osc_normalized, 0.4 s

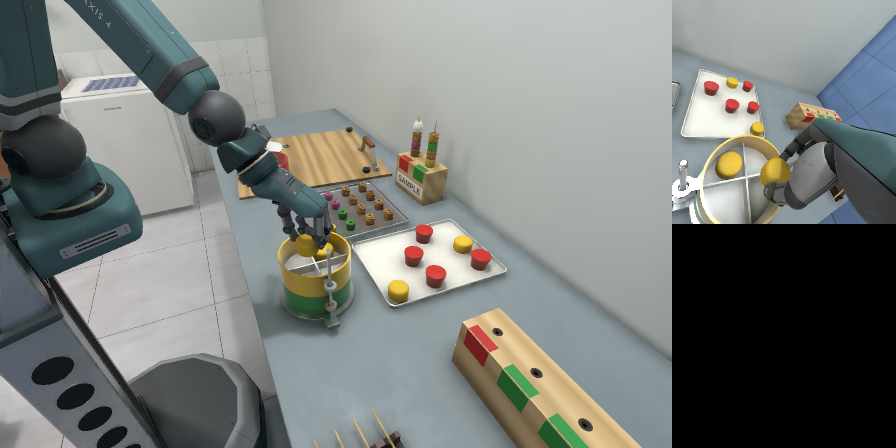R 321 -384 1012, 8 8 -99, 40 -92 -4, 21, tips 15 22 124, 15 72 126, 6 44 69. Base. Camera 38 -767 1382, 55 60 -58, 73 -69 -2

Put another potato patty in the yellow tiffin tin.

[-0.036, 0.004, -0.050, 0.000, -0.001, -0.023, 0.87, 0.000, 0.000, 0.000, 0.000, 0.000, 0.000, 0.000, 0.000, 0.000, 0.000, 0.000, 0.000]
